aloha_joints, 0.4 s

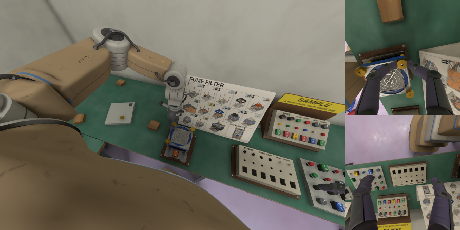R joints 147 60 -128 135 -81 27 69, 271 -365 312, 0 0 -100, 0 100 0, 126, tips 0 -74 146, 0 74 147. L joints 88 20 -110 96 -69 -4 -15, 370 177 98, 0 0 -100, 100 -1 0, 17, tips 0 16 145, 0 -17 146. Torso joints 585. Base. Head 28 55. Camera 81 32 644, 50 27 -82, 47 -88 0
[1.536, 0.342, -1.921, 1.668, -1.211, -0.074, -0.258, 0.13, 0.000, 0.016, 0.145, 0.000, -0.017, 0.146, 2.559, 1.044, -2.234, 2.361, -1.408, 0.467, 1.198, 1.00, 0.000, -0.074, 0.146, 0.000, 0.074, 0.147, 0.585, 0.000, 0.000, 0.000, 0.490, 0.959]

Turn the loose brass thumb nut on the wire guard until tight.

[1.564, 0.333, -1.964, 1.677, -1.177, -0.053, -0.601, 0.01, 0.000, -0.005, 0.135, 0.000, 0.016, 0.128, 2.559, 1.043, -2.234, 2.361, -1.408, 0.467, 1.198, 1.00, 0.000, -0.074, 0.146, 0.000, 0.074, 0.147, 0.585, 0.000, 0.000, 0.000, 0.490, 0.959]
